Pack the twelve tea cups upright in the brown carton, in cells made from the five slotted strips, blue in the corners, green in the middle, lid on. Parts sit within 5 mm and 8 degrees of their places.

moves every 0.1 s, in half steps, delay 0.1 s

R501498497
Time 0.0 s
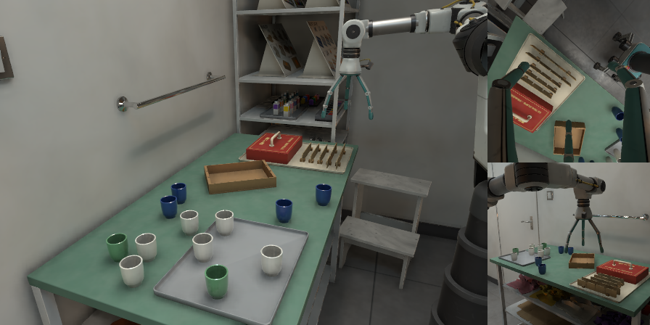C522 R593582581500600500477500403175t500404700i583548700m417548700e680501562

R502502499500496500500t500506500i495497500m505497500
R502508504500488500500t500512500i490494500m510494500
R504516507500478500500t500512500i490494500m510494500
R504524511500468500500t500511500i491495500m509495500
R504530516500462500500t500511500i490495500m510495500
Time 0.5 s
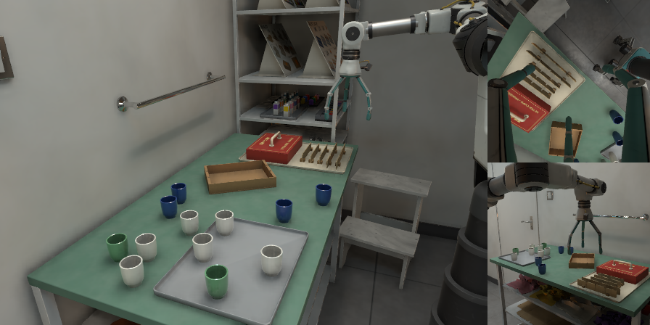C522 R594585582500600500488500401150t500419700i571541700m429541700e680501562

R505532518501460502500t500511500i491495500m509495500
R505532518501460502500t500511500i491495500m509495500
R505532518501460502500t500511500i491494500m509494500
R505532518500460500500t500511500i491494500m509494500
R504532516502460499500t500511500i490494500m510494500
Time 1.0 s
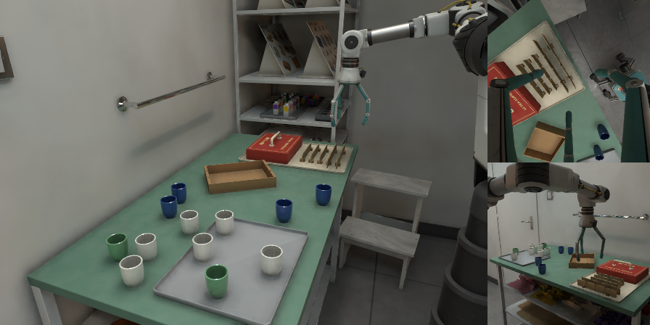C522 R594593586500600500519500402114t500438700i555532700m445532700e679502563

R504532516502460499500t500511500i490495500m510495500
R505532518501460502500t500511500i490495500m510495500
R505532518501460502500t500512500i490494500m510494500
R505532518501460502500t500512500i490494500m510494500
R504534516500460500500t500512500i490494500m510494500
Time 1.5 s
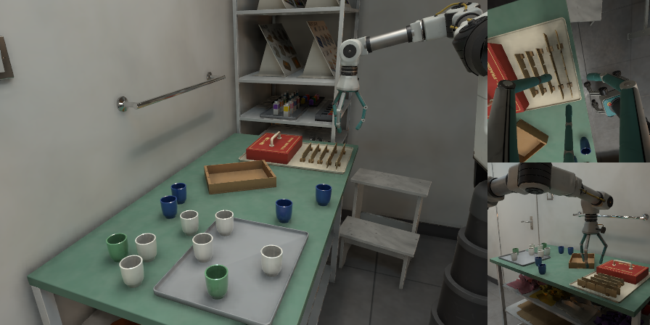C522 R595601591500600500547500412076t500457700i539523700m461523700e677503564

R504532516500458500500t500512500i489494500m511494500
R505534518500460500500t500513500i489494500m511494500
R505532518501460502500t500513500i489494500m511494500
R505532518501460502500t500513500i489494500m511494500
R504532516502460499500t500506500i489493500m511493500
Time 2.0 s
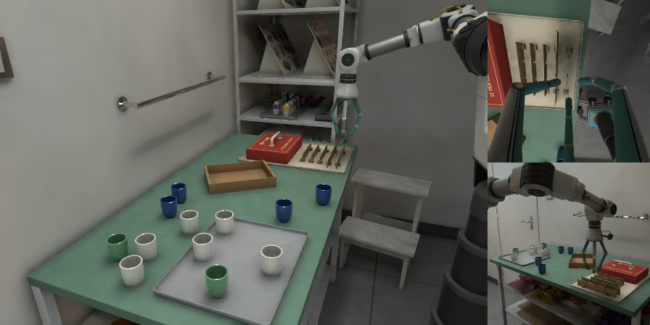C522 R596608595500600499572500430036t500479700i522513700m478513700e675505565

R505532518502460499500t500506500i495497500m505497500
R505534518500460500500i495497500m505497500
R505532518501460502500t500506498i494497498m506497498
R503530514501464502500t500511496i486492495m514492495
R503524510501472502500t500499500i499500500m501500500
